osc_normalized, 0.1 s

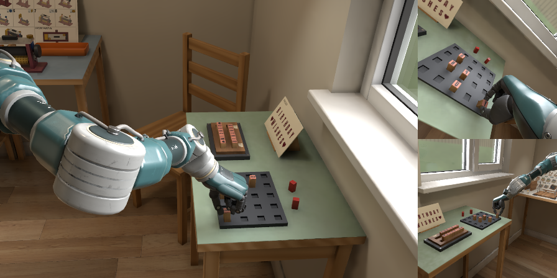R 422 -438 43, 0 0 -100, 77 -64 0, 5, tips 15 31 124, 16 59 125, 7 43 74, -10 40 65, -22 39 59. Base. Camera -125 -894 687, 61 59 -53, 71 -71 3

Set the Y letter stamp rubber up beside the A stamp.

[0.002, -0.001, 0.044, 0.000, 0.000, 0.000, 1.00, 0.000, 0.000, 0.000, 0.000, 0.000, 0.000, 0.000, 0.000, 0.000, 0.000, 0.000, 0.000, 0.000, 0.000, 0.000, 0.000, 0.000, 0.000]
